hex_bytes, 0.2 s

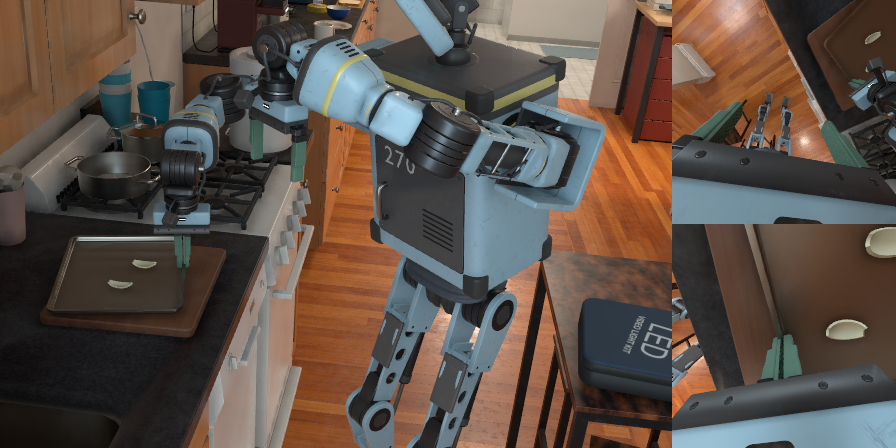R -267 839 1527, 0 100 0, -99 0 -13, 3. L -71 543 1358, 0 100 0, -62 0 78, 110. Camera 876, 3 43 90, 100 -6 0

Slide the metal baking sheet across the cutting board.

8506FF80380E7FF887FFF800800800800800800000
